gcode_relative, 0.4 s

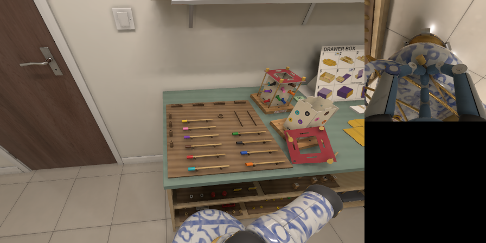R 103 -192 283, 7 0 -100, -100 -1 -7, 3, tips 0 -8 133, 10 6 133, -8 3 133. Base. Head -2 43. Camera 23 149 1344, 73 -2 -68, -3 -100 0

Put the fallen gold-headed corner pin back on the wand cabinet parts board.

G91 G1 X32.4 Y-16.1 Z7.7 A-0.1 B-3.7 C0.0 S0.0
